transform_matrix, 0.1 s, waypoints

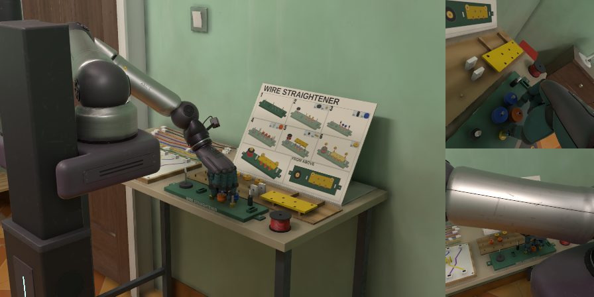R 421 1 33, 0 0 -100, 18 -98 0, 20, tips 15 22 124, 15 71 125, 6 44 69, -10 39 62, -22 40 55. Base. Camera -634 -1068 632, 67 68 -30, 71 -70 0
matrix: 0.984 0.180 0.000 0.421 0.180 -0.984 0.000 0.001 0.000 0.000 -1.000 0.033; gripper: 0.020; thumb: 0.015 0.022 0.124; index: 0.015 0.071 0.125; middle: 0.006 0.044 0.069; ring: -0.010 0.039 0.062; little: -0.022 0.040 0.055
base: 0.000 0.000 0.000

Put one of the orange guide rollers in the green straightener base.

matrix: 0.984 0.179 -0.005 0.421 0.179 -0.984 -0.005 0.002 -0.006 0.004 -1.000 0.034; gripper: 0.021; index: 0.015 0.072 0.125; middle: 0.006 0.043 0.073; ring: -0.010 0.040 0.064; little: -0.021 0.040 0.056
base: -0.001 0.000 0.000
